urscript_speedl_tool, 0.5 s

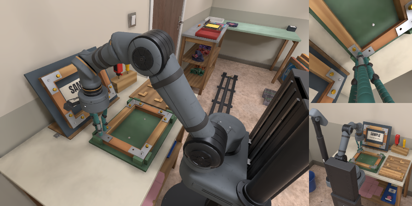R -192 530 470, 0 100 0, 94 0 -35, 18. Base. Camera 582, 4 62 79, 100 -7 0

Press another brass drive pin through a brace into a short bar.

speedl(in_tool([0.166, 0.076, -0.033, 0.01, -0.01, 0.00]), a=5)
rq_move(213)
set_base([0.000, 0.000, 0.000])
